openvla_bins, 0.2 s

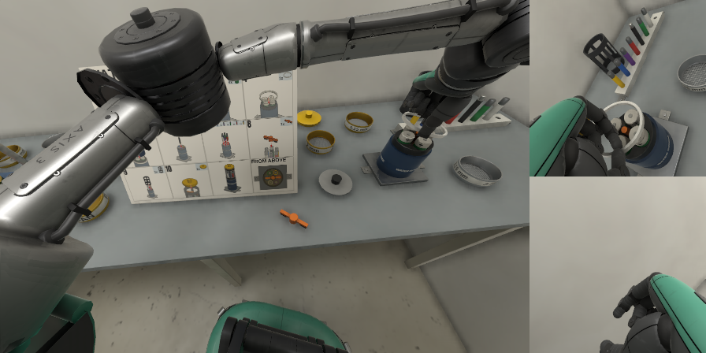R 158 -396 -82, 17 6 98, 16 -99 4, 17, tips 15 24 124, 15 70 126, 6 43 74, -10 40 66, -22 39 60. L 312 -89 360, 5 62 78, -56 67 -49, 0, tips 17 -37 107, 19 -52 108, 7 -45 63, -10 -42 56, -22 -42 50. Base. Head 13 38. Camera 386, -5 -62 -78

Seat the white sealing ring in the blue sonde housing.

128 128 128 128 128 128 47 128 128 128 128 128 128 128 128 128 128 128 128 128 128 128 129 129 129 119 135 125 2 128 128 128 128 128 128 128 128 128 128 128 128 128 128 128 128 128 128 128 128
